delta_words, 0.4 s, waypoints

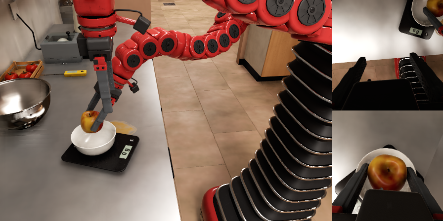R -233 483 625, -54 79 -31, -50 0 87, 67. L -123 290 466, 0 100 0, -12 0 99, 80. Camera 614, 0 58 82, 100 0 0

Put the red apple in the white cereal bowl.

R down 41 tipaway 0 close 10 L right 0 tipaway 0
